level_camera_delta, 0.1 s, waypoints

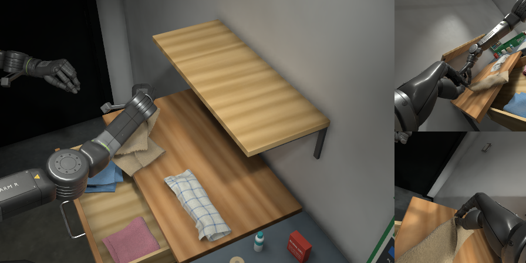R -191 916 1117, -2 92 40, -7 -40 91, 0, tips 15 38 126, 22 50 125, 9 52 127, -11 43 56, -22 42 51. L -402 849 1125, 72 65 -24, -61 76 21, 0, tips 15 -42 123, 24 -50 125, 6 -50 125, -10 -42 60, -22 -40 54. Base. Camera 1771, 0 68 73, 100 1 0

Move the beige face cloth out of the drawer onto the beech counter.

R495511510498494500500t503527489i498488495m497487493r500500500l501499501 L500500500500501500500t501498499i499501499m500501500r500500499l501500499 B500500500
